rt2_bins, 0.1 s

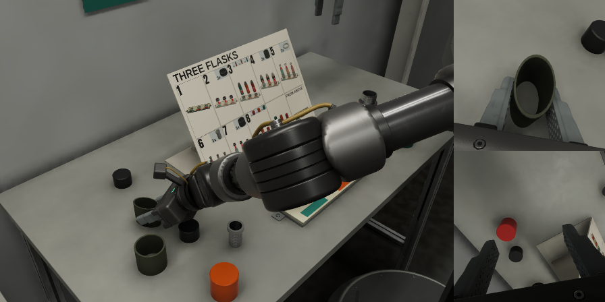R 437 -381 272, 1 0 -100, -70 71 0, 73. L 691 314 27, 79 -1 -62, -1 -100 1, 35. Base. Camera 305 910 687, 26 -77 -58, -95 -32 0

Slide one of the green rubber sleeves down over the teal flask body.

0 128 128 128 128 128 128 87 121 123 139 130 134 119 176 128 128 128
